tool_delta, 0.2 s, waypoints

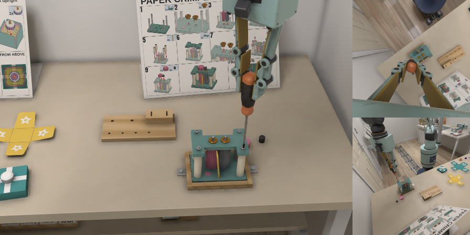R 154 581 824, 0 100 0, -75 0 66, 29. Base. Camera 869, 0 63 77, 100 0 0

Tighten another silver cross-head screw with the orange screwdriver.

R499500501500500499492 B500500500
